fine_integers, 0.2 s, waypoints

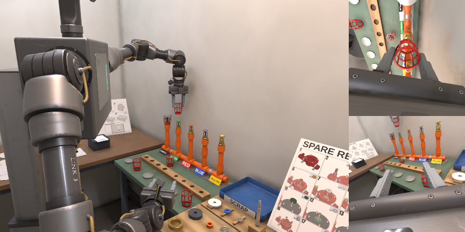R 334 -3 185, 31 95 0, 95 -31 0, 66. L 473 637 348, 0 0 -100, 96 28 0, 50. Base. Camera 268 -837 668, 12 96 -25, 99 -12 1
33352,-308,18534,-14321,-10404,-14362,6637,47301,63685,34807,-18839,-25086,22,4990,0,0,0

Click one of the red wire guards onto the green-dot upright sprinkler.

33365,-284,18516,-14381,-10408,-14343,6637,47500,63661,31207,-19004,-25096,-40,4032,10,0,3
